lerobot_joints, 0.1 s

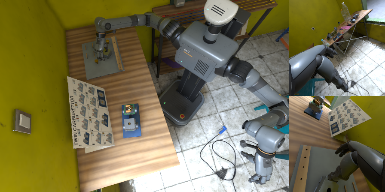R joints -31 58 47 107 91 -79 -36, 365 -586 105, 1 0 -100, 92 39 1, 71, tips 17 3 124, 28 90 125, 6 91 125, -13 40 67. L joints -14 71 34 130 51 -104 64, 423 509 239, 1 0 -100, -64 -77 0, 96, tips 17 13 122, 29 -106 123, 6 -107 125, -18 -107 121. Torso joints 606. Base. Camera 710 148 1064, -27 -28 -92, -66 75 -3
{"right_j1.pos": -30.7, "right_j2.pos": 58.3, "right_j3.pos": 46.8, "right_j4.pos": 107.1, "right_j5.pos": 91.1, "right_j6.pos": -79.1, "right_j7.pos": -36.1, "right_grip.pos": 74, "right_thumb_x.pos": 16.8, "right_thumb_y.pos": 2.8, "right_thumb_z.pos": 123.7, "right_index_x.pos": 27.5, "right_index_y.pos": 90.0, "right_index_z.pos": 124.9, "right_middle_x.pos": 5.6, "right_middle_y.pos": 90.5, "right_middle_z.pos": 124.8, "right_ring_x.pos": -13.1, "right_ring_y.pos": 40.4, "right_ring_z.pos": 66.8, "left_j1.pos": -14.4, "left_j2.pos": 70.7, "left_j3.pos": 34.2, "left_j4.pos": 129.8, "left_j5.pos": 50.6, "left_j6.pos": -103.6, "left_j7.pos": 64.3, "left_grip.pos": 100, "left_thumb_x.pos": 16.9, "left_thumb_y.pos": 12.6, "left_thumb_z.pos": 122.0, "left_index_x.pos": 29.1, "left_index_y.pos": -106.0, "left_index_z.pos": 123.5, "left_middle_x.pos": 5.6, "left_middle_y.pos": -106.9, "left_middle_z.pos": 124.6, "left_ring_x.pos": -18.0, "left_ring_y.pos": -107.0, "left_ring_z.pos": 121.0, "t1.pos": 605.5, "forward.pos": 0.0, "left.pos": 0.0, "turn_left.pos": 0.0}

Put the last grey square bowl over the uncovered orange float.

{"right_j1.pos": -32.0, "right_j2.pos": 57.1, "right_j3.pos": 49.7, "right_j4.pos": 101.5, "right_j5.pos": 91.5, "right_j6.pos": -81.2, "right_j7.pos": -41.4, "right_grip.pos": 74, "right_thumb_x.pos": 16.9, "right_thumb_y.pos": 2.7, "right_thumb_z.pos": 123.7, "right_index_x.pos": 27.8, "right_index_y.pos": 90.1, "right_index_z.pos": 124.9, "right_middle_x.pos": 5.6, "right_middle_y.pos": 91.2, "right_middle_z.pos": 124.8, "right_ring_x.pos": -13.2, "right_ring_y.pos": 40.4, "right_ring_z.pos": 66.6, "left_j1.pos": -14.4, "left_j2.pos": 70.7, "left_j3.pos": 34.2, "left_j4.pos": 129.8, "left_j5.pos": 50.6, "left_j6.pos": -103.5, "left_j7.pos": 64.4, "left_grip.pos": 100, "left_thumb_x.pos": 16.9, "left_thumb_y.pos": 12.6, "left_thumb_z.pos": 122.0, "left_index_x.pos": 29.1, "left_index_y.pos": -106.0, "left_index_z.pos": 123.5, "left_middle_x.pos": 5.6, "left_middle_y.pos": -106.9, "left_middle_z.pos": 124.6, "left_ring_x.pos": -18.0, "left_ring_y.pos": -107.0, "left_ring_z.pos": 121.0, "t1.pos": 605.5, "forward.pos": -0.1, "left.pos": 0.0, "turn_left.pos": 0.0}
